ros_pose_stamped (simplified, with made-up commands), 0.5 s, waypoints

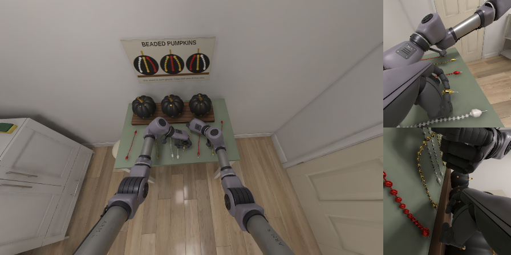R 682 -19 858, 76 2 -65, 13 97 19, 11, tips 16 28 109, 23 65 109, 5 44 75, -11 40 66, -27 38 60. L 513 43 850, -35 -13 -93, -24 97 -4, 1, tips 14 -34 108, 22 -55 109, 5 -44 64, -12 -42 57, -27 -39 52. Base. Head 0 60. Camera 227 0 1592, 50 0 -87, 0 -100 0
right_pose: {position: {x: 0.6823, y: -0.0193, z: 0.8581}, orientation: {x: 0.101, y: 0.902, z: 0.060, w: 0.415}}
right_gripper: {position: 0.0110}
right_thumb: {thumb_x: 0.0157, thumb_y: 0.0282, thumb_z: 0.1085}
right_index: {index_x: 0.0225, index_y: 0.0647, index_z: 0.1093}
right_middle: {middle_x: 0.0050, middle_y: 0.0436, middle_z: 0.0746}
right_ring: {ring_x: -0.0113, ring_y: 0.0399, ring_z: 0.0658}
right_little: {little_x: -0.0271, little_y: 0.0378, little_z: 0.0596}
left_pose: {position: {x: 0.5133, y: 0.0434, z: 0.8498}, orientation: {x: 0.116, y: -0.974, z: 0.045, w: 0.187}}
left_gripper: {position: 0.0006}
left_thumb: {thumb_x: 0.0141, thumb_y: -0.0338, thumb_z: 0.1079}
left_index: {index_x: 0.0216, index_y: -0.0551, index_z: 0.1092}
left_middle: {middle_x: 0.0050, middle_y: -0.0438, middle_z: 0.0636}
left_ring: {ring_x: -0.0116, ring_y: -0.0416, ring_z: 0.0568}
left_little: {little_x: -0.0275, little_y: -0.0389, little_z: 0.0521}
base: {forward: 0.0000, left: 0.0000, turn_left: 0.000}
head: {pan: 0.002, tilt: 1.046}

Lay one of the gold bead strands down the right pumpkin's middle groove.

right_pose: {position: {x: 0.6773, y: -0.0109, z: 0.8568}, orientation: {x: 0.113, y: 0.888, z: 0.059, w: 0.442}}
right_gripper: {position: 0.0109}
right_thumb: {thumb_x: 0.0156, thumb_y: 0.0283, thumb_z: 0.1086}
right_index: {index_x: 0.0225, index_y: 0.0654, index_z: 0.1095}
right_middle: {middle_x: 0.0050, middle_y: 0.0437, middle_z: 0.0747}
right_ring: {ring_x: -0.0112, ring_y: 0.0399, ring_z: 0.0657}
right_little: {little_x: -0.0268, little_y: 0.0379, little_z: 0.0595}
left_pose: {position: {x: 0.5217, y: 0.0563, z: 0.8585}, orientation: {x: 0.006, y: -0.993, z: 0.107, w: 0.059}}
left_gripper: {position: 0.0004}
left_thumb: {thumb_x: 0.0159, thumb_y: -0.0395, thumb_z: 0.1055}
left_index: {index_x: 0.0206, index_y: -0.0497, index_z: 0.1059}
left_middle: {middle_x: 0.0050, middle_y: -0.0448, middle_z: 0.0631}
left_ring: {ring_x: -0.0116, ring_y: -0.0420, ring_z: 0.0559}
left_little: {little_x: -0.0273, little_y: -0.0394, little_z: 0.0513}
